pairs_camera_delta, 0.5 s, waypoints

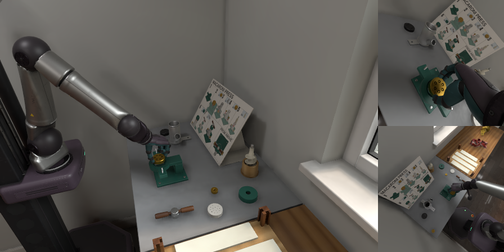R -128 128 980, 5 86 50, 68 -39 61, 46, tips 15 17 124, 23 78 125, 6 78 125, -10 43 56, -22 42 51. Base. Camera 700, -5 -86 -50

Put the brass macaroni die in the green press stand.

position x=+1 y=+13 z=+7 rotation rx=+0.1 ry=+0.0 rz=+0.0 grip=-14 thumb thumb_x=+1 thumb_y=+18 thumb_z=-3 index index_x=-1 index_y=-9 index_z=-1 middle middle_x=+0 middle_y=-9 middle_z=-2 ring ring_x=+0 ring_y=+0 ring_z=+0 little little_x=+1 little_y=-1 little_z=+0 | base forward=+0 left=+0 turn_left=+0.0
